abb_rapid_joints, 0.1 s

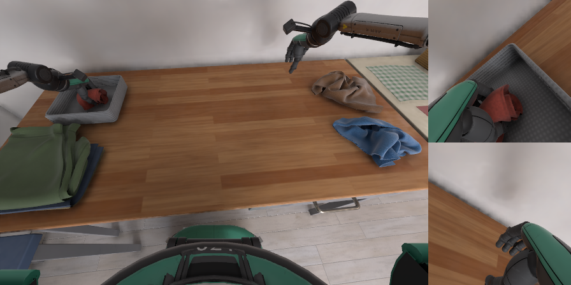R joints 107 39 -114 61 -99 40 -143, 730 -299 919, 8 -1 -100, 99 -8 9, 50, tips 15 15 125, 21 79 125, 4 79 125, -13 80 122, -28 82 110. L joints 85 63 -94 64 83 -37 11, 629 486 821, 0 1 -100, -100 -10 0, 12, tips 15 -39 122, 21 -65 125, 4 -67 124, -13 -63 122, -28 -64 109. Torso joints 228. Base. Head 0 49. Camera 138 0 1265, 55 0 -84, 0 -100 0
T_ROB_R: MoveAbsJ [107.0,38.6,-114.5,61.0,-99.1,40.4,-143.0], vmax, fine, tool0;
T_ROB_R: g_MoveTo 49.7;
T_ROB_R: Set_thumb [14.8,14.6,124.6];
T_ROB_R: Set_index [21.2,79.3,125.4];
T_ROB_R: Set_middle [4.1,79.3,125.2];
T_ROB_R: Set_ring [-12.8,79.8,122.0];
T_ROB_R: Set_little [-27.7,81.5,109.6];
T_ROB_L: MoveAbsJ [85.4,62.6,-93.7,63.9,83.5,-37.2,11.4], vmax, fine, tool0;
T_ROB_L: g_MoveTo 12.4;
T_ROB_L: Set_thumb [15.3,-38.6,122.3];
T_ROB_L: Set_index [21.1,-65.2,124.8];
T_ROB_L: Set_middle [3.7,-66.8,124.2];
T_ROB_L: Set_ring [-12.7,-62.8,121.7];
T_ROB_L: Set_little [-27.6,-64.5,109.3];
Set_torso [228.1];
Set_base [0.0,0.0,0.0];
Set_head [0.0,48.7];

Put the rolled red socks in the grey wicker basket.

T_ROB_R: g_MoveTo 49.9;
T_ROB_R: Set_thumb [14.9,14.3,124.6];
T_ROB_R: Set_index [21.2,79.5,125.4];
T_ROB_R: Set_ring [-12.8,80.0,122.0];
T_ROB_R: Set_little [-27.6,81.1,109.5];
T_ROB_L: MoveAbsJ [85.2,62.9,-93.4,64.1,84.1,-36.8,11.1], vmax, fine, tool0;
T_ROB_L: g_MoveTo 20.5;
T_ROB_L: Set_thumb [15.3,-28.5,123.8];
T_ROB_L: Set_index [21.1,-67.7,125.3];
T_ROB_L: Set_middle [3.7,-68.3,125.2];
T_ROB_L: Set_ring [-12.7,-68.9,121.7];
T_ROB_L: Set_little [-27.7,-70.5,109.3];
Set_base [0.0,0.1,0.0];
Set_head [-0.2,48.6];
